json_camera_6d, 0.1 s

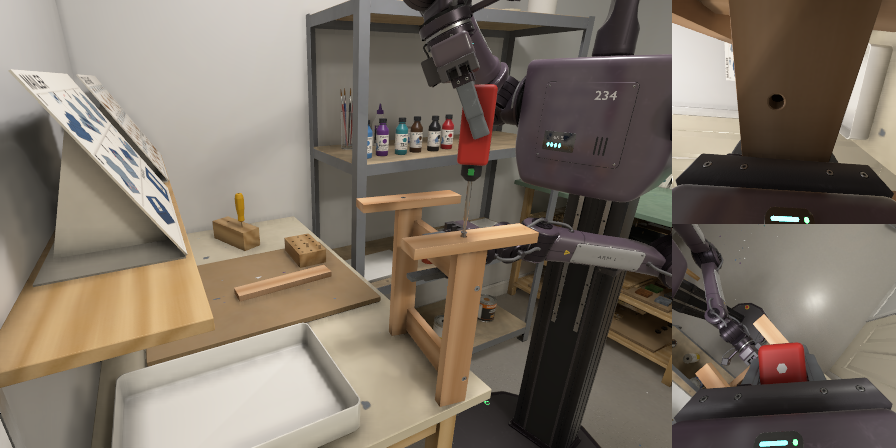R 203 -138 539, 39 90 19, -35 33 -88, 42. L 147 66 704, -94 14 -31, 2 93 36, 59. Base. Camera 574, -1 -93 -36
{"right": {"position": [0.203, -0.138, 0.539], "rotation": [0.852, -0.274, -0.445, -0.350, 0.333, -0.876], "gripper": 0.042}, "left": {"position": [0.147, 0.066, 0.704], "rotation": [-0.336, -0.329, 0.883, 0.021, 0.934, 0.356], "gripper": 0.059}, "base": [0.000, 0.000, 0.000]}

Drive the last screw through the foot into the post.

{"right": {"position": [0.202, -0.130, 0.541], "rotation": [0.840, -0.266, -0.473, -0.379, 0.335, -0.863], "gripper": 0.032}, "left": {"position": [0.147, 0.073, 0.709], "rotation": [-0.338, -0.305, 0.890, 0.029, 0.942, 0.334], "gripper": 0.049}, "base": [0.000, 0.000, 0.000]}
